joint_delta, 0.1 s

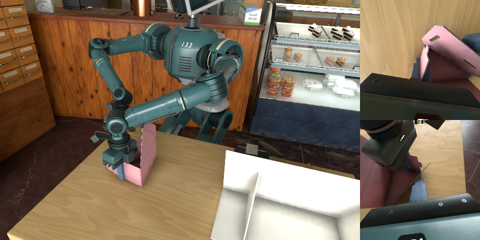R joints 91 8 -112 89 -139 34 69, 535 134 55, 54 55 -64, 72 -69 0, 0. L joints 95 30 -115 68 -77 71 -40, 571 218 14, 0 0 -100, -97 -25 0, 1. Torso joints 326. Base. Camera 883 776 602, -62 -60 -51, -71 70 4

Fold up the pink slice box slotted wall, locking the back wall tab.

R501496500496504499498500 L499500496504491491511503
